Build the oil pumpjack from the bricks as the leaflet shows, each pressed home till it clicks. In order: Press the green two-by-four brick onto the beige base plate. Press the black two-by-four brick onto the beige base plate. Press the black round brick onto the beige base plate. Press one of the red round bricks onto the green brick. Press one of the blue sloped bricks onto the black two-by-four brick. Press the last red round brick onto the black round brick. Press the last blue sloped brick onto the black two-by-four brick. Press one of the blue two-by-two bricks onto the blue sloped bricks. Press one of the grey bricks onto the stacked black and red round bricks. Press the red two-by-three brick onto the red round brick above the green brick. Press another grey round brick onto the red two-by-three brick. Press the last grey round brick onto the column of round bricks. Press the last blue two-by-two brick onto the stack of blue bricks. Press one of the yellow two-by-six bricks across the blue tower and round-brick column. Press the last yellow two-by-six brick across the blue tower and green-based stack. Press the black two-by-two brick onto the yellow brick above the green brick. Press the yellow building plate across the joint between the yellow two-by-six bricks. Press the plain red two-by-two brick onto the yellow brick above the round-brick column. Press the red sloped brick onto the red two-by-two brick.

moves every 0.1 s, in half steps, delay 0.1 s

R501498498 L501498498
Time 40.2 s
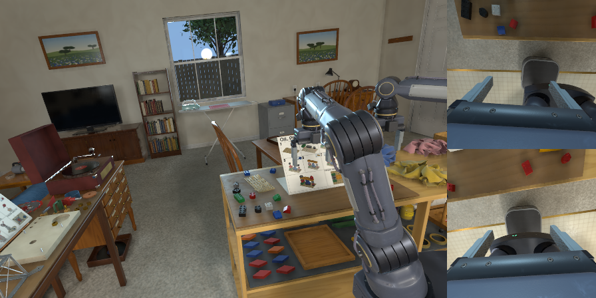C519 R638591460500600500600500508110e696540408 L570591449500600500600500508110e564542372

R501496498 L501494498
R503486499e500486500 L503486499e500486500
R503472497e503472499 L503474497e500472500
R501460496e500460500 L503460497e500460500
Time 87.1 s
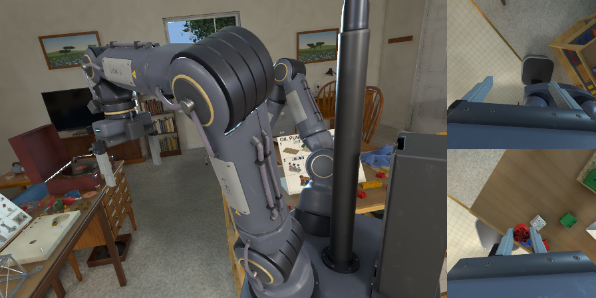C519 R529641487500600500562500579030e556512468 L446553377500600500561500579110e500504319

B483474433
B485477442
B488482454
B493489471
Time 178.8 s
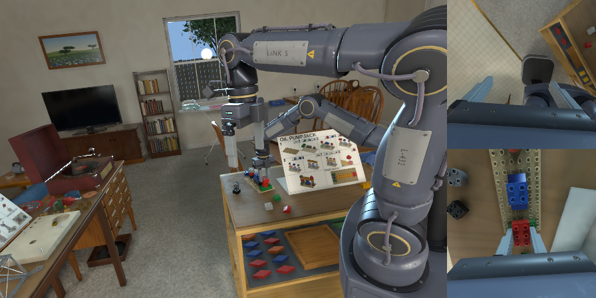C519 R538649537499600500594500535030e585547491 L509553383500600500559500581110e565504328

R504506501
R504510501
R502518500
R502524500
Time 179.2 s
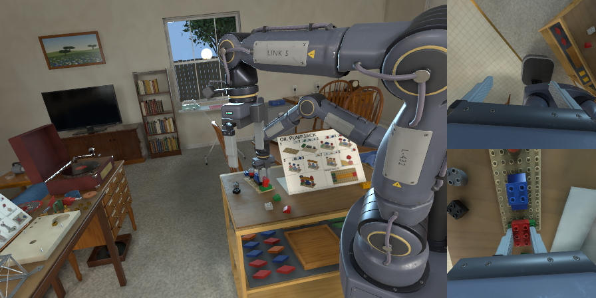C519 R538650537499600500594501535030e585547491 L509553383500600500559500581110e565504328

R504520501
hold
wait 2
R502510500500500500518
R502502500
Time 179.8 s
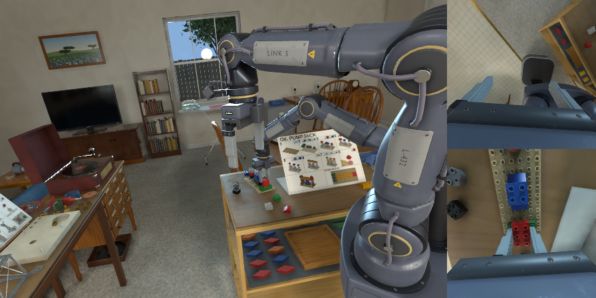C519 R538650537500600500594500535030e584548491 L509553382500600500559500581110e564504328

R502498498
hold
hold
R502496500
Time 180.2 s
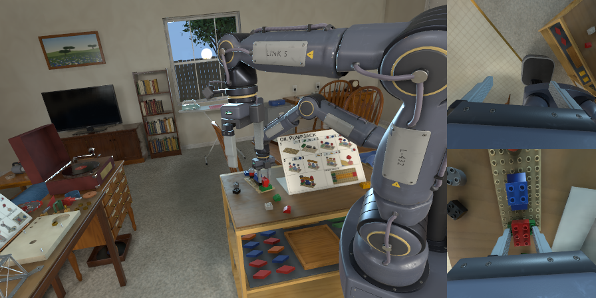C519 R538650537500600500594500535048e585548491 L509553383500600500559500581110e564504328

hold
hold
hold
hold
R502484498
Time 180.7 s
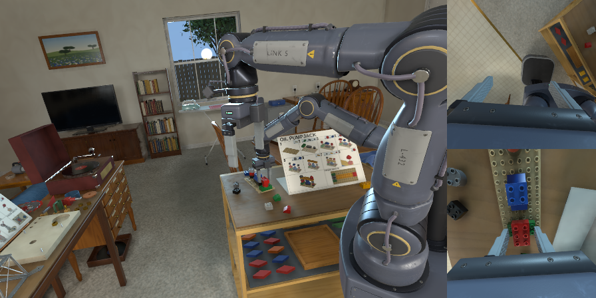C519 R538650537500600500594500535048e585548491 L509553383500600500559500581110e565504328

R502464498
R504436491
R509416481
R522406467
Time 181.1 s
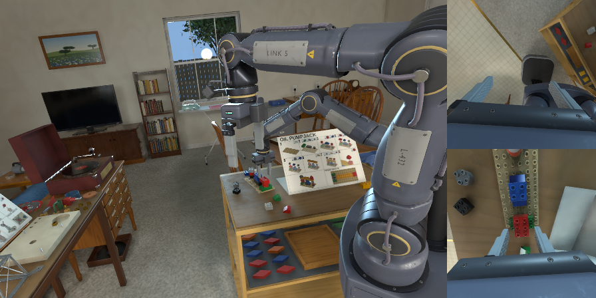C519 R539640536500600500594500535048e586543489 L509553383500600500559500581110e565504328

R536406456
R554414457502502500500
R569418464504502501500
R583428480504502501500
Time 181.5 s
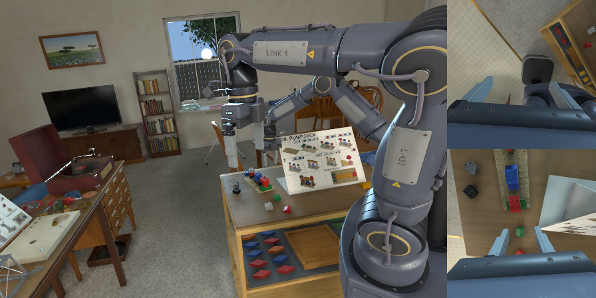C519 R548621528499600502594500534048e596526481 L509553383500600500559500581110e565504328

R590434498504504501500
R597438513506504501500
R598444521508504501500
R598450532508504501500
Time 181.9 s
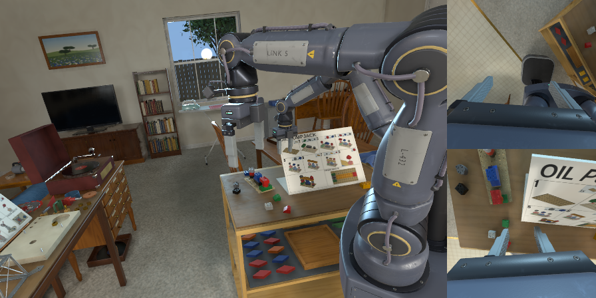C519 R566608528498600506595500532048e613513475 L509553383500600500559500581110e564504328

R597452539508506501500
R598456546508506501500
R595460547508504501500
R596464552510504502500
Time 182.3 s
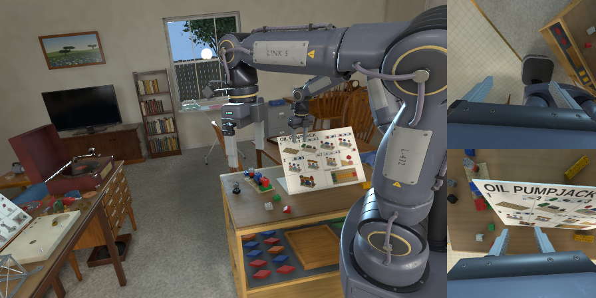C519 R587598537496599512596500528048e628507472 L509553383500600500559500581110e564504328

R592468555510506502500
R593472557510506502500
R593474561510506502500
R594478563512506502500
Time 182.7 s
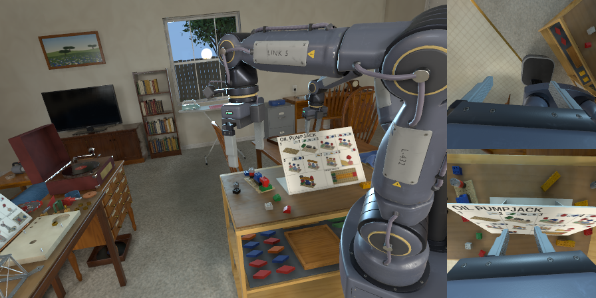C519 R606592549495598519597500525048e637506470 L509553383500600500559500581110e564504328

R594482563512506502500
R593488561510506502500
R592492565510506502500
R590498565512504502500
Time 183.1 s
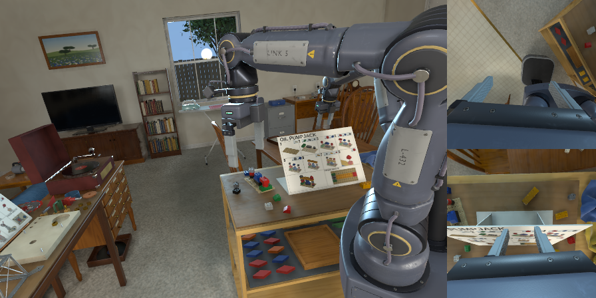C519 R626589563494596526598500520048e640507473 L509553383500600500559500581110e564504328

R592502565512504502500
R592510563510506502500
R590518563510506502500
R588526562512506500500
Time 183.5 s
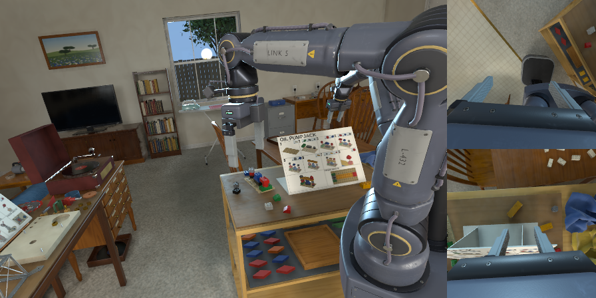C519 R645590577494594533599500517048e641512481 L509553383500600500559500581110e564504328

R589534560512506500500
R584546553510506502500
R579558549510504502500
R572568541510504500500
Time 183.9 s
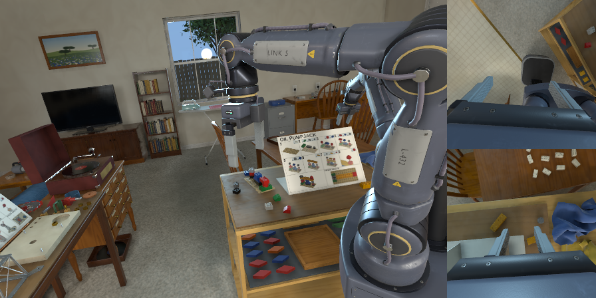C519 R664599590494592540599500513048e644522493 L509553383500600500559500581110e564504328

R565578532510506500500
R555590522510506502500
R548598515510504502500
R537602507508504501500
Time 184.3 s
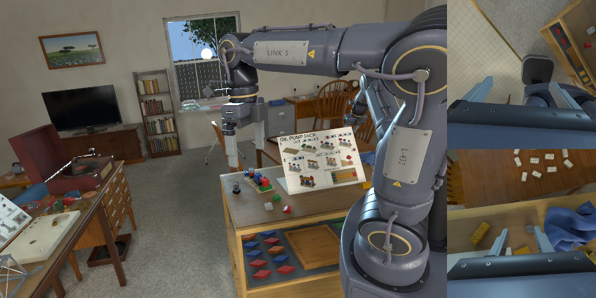C519 R677617597495589546600500510048e651533502 L509553383500600500559500581110e564504328

R529604497506504499500e522550526
R520604489504502499500e520548522
R515598484e523546518
R509578485502500500500e522536512
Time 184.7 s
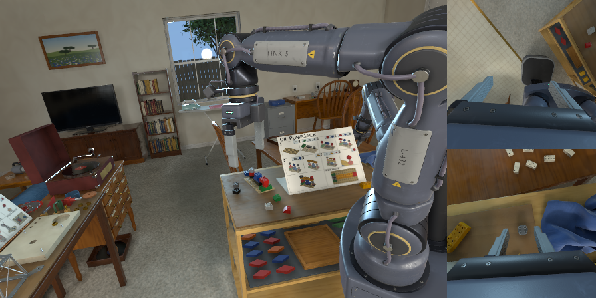C519 R683639597496587549600500508048e657544508 L509553383500600500559500581110e564504328

R502564486e517530509
R500538490e507518505
R499522492
R501508496
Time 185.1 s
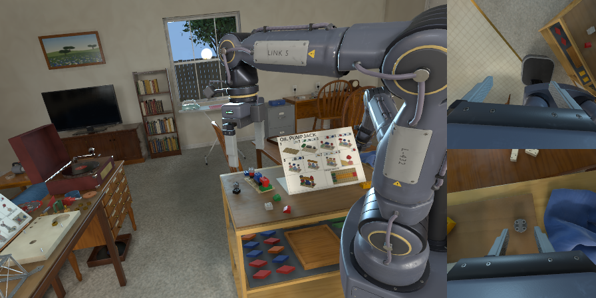C519 R683651595496587550600500508048e660551510 L509553383500600500559500581110e564504328

hold
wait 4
R499496496
hold
hold
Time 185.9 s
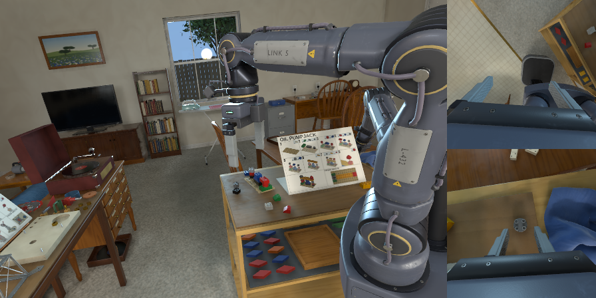C519 R683652595496587549600500508048e660551510 L509553383500600500559500581110e564504328

hold
R496516509502502500500
R495532519502504500500
R495536517
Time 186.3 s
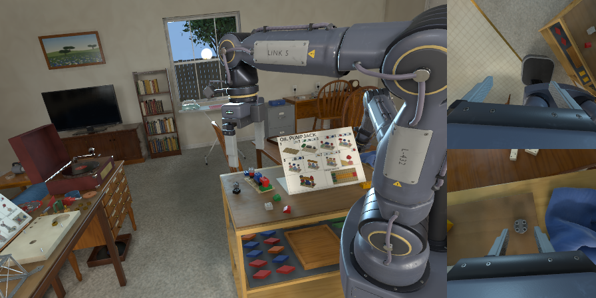C519 R683655596497587550600500507048e660553511 L509553383500600500559500581110e564504328

R500524514500502500460
R501512506500500500460
R500504502500500500460
R500500498500500500460
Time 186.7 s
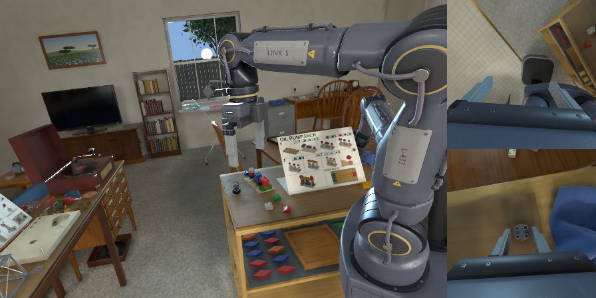C519 R682660599497587550600500506033e659560514 L509553383500600500559500581110e564504328

hold
hold
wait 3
R501484492
R503468482
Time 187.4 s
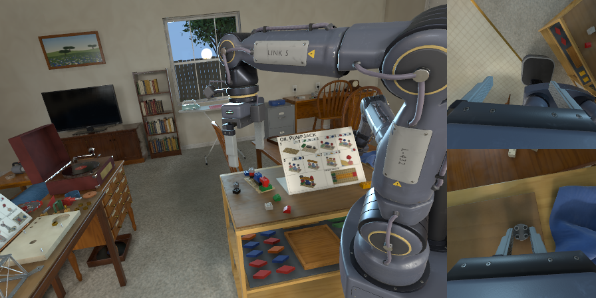C519 R682660599497587550600500506030e659560514 L509553383500600500559500581110e564504328

R507442475
R513418472
R519400487500498500500
R521392506500496500500
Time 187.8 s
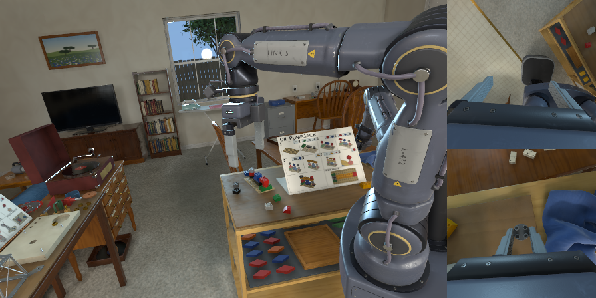C519 R684646594497587550600500506030e660549510 L509553383500600500559500581110e564504328

R505394517498496500500
R484394522500496500500
R458400519500496500500
R438406515500496500500
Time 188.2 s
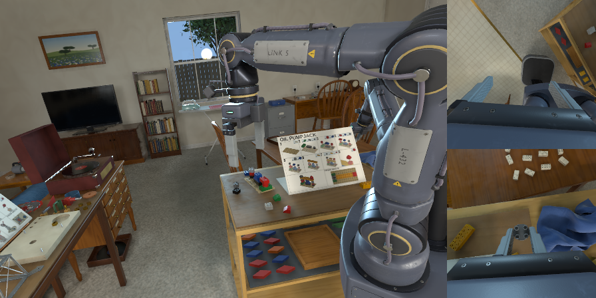C519 R684624598496587550600500509030e657540506 L509553383500600500559500581110e564504328

R423418509500494500500
R414428501500494500500
R407436496500494500500
R404442491500494500500
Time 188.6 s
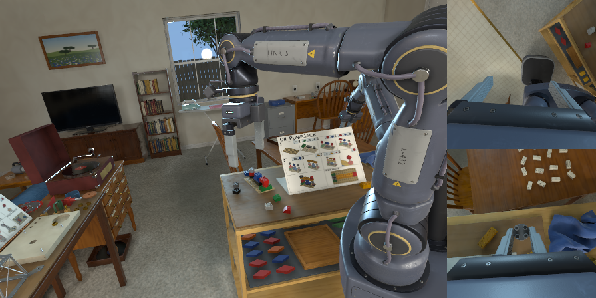C519 R667608600494587549599500513030e649532502 L509553383500600500559500581110e564504328

R399448488500494500500
R397456484500494502500
R394458481500494502500
R396462478500494500500e456474472
